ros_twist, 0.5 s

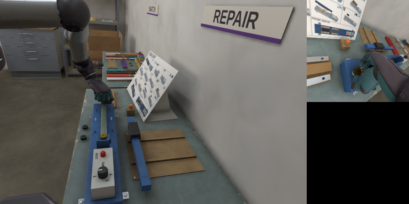R 484 219 68, 0 0 -100, 75 -67 0, 16, tips 17 25 107, 17 69 108, 7 43 74, -10 40 66, -22 39 59. Base. Camera 497 -621 511, 25 86 -45, 97 -24 8

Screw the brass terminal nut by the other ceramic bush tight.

twist: {linear: {x: 0.003, y: 0.002, z: 0.000}, angular: {x: -0.01, y: -0.01, z: 1.91}}
gripper: {position: 0.016}
thumb: {thumb_x: 0.000, thumb_y: 0.000, thumb_z: 0.000}
index: {index_x: 0.000, index_y: 0.000, index_z: 0.000}
middle: {middle_x: 0.000, middle_y: 0.000, middle_z: 0.000}
ring: {ring_x: 0.000, ring_y: 0.000, ring_z: 0.000}
little: {little_x: 0.000, little_y: 0.000, little_z: 0.000}
cmd_vel: {linear: {x: 0.000, y: 0.000}, angular: {z: 0.000}}
